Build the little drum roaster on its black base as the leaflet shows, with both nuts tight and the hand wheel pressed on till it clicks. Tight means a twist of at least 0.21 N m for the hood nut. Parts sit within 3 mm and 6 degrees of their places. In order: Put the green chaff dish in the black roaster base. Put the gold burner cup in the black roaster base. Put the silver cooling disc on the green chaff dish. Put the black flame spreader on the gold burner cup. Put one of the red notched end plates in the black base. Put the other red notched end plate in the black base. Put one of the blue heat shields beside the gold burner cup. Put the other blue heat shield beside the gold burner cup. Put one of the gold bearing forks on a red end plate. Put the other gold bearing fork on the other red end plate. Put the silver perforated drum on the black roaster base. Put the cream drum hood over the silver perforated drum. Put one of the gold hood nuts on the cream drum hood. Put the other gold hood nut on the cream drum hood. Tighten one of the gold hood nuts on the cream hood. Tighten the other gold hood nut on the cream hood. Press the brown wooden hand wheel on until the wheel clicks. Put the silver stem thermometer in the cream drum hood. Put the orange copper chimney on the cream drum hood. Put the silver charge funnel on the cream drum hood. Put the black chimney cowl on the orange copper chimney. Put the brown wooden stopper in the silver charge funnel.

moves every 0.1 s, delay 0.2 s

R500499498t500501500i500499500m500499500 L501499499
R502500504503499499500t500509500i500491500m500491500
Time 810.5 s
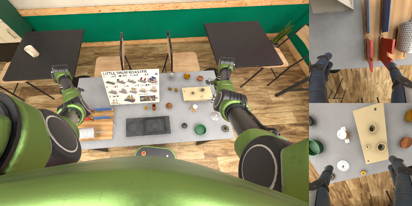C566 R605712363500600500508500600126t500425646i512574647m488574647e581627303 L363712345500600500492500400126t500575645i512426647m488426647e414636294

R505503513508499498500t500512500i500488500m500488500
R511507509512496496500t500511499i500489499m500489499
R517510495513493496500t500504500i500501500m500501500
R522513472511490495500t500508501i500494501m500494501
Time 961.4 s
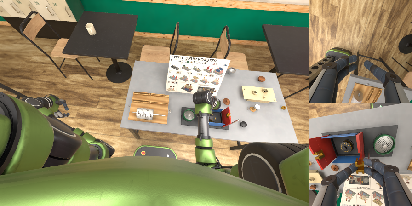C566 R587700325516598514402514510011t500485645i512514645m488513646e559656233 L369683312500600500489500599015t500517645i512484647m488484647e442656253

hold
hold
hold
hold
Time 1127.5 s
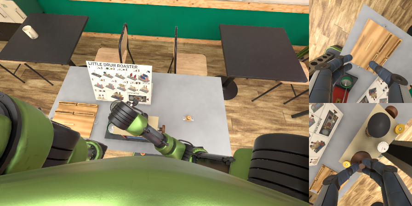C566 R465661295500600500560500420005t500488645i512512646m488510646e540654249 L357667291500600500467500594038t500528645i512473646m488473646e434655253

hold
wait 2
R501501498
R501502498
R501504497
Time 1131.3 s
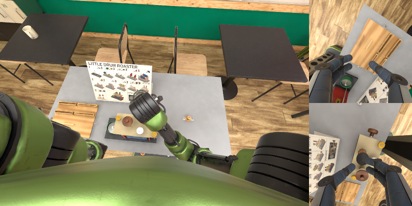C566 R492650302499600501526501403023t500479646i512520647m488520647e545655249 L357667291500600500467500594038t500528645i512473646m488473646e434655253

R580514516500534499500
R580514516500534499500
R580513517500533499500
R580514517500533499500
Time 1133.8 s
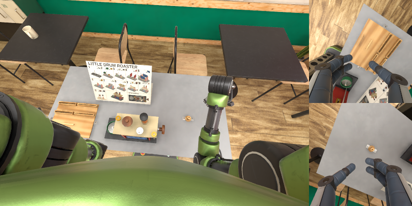C566 R580665324500600500414500449023t500479646i512520647m488520647e559656242 L357667291500600500467500594038t500528645i512473646m488473646e434655253

done
